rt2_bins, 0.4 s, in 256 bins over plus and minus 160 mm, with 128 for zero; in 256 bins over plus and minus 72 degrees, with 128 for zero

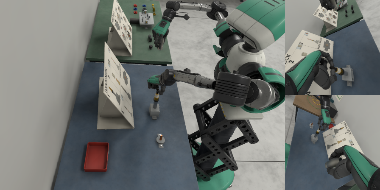R 375 -295 264, 1 1 -100, 58 81 1, 21, tips 15 29 124, 24 65 125, 6 64 124, -10 43 56, -22 42 51. L 404 -4 163, 0 0 -100, -48 88 0, 0, tips 18 -35 106, 21 -56 109, 7 -45 63, -10 -43 56, -22 -42 50. Base. Camera 570 862 973, -8 -72 -69, -100 3 8

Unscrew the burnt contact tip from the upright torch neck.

0 128 128 128 128 128 128 240 128 128 128 128 128 128 128 128 128 128 128 128 128 128 128 128 129 129 128 128 182 255 128 128 128 128 128 128 128 128 128 128 128 128 128 128 128 128 128 128
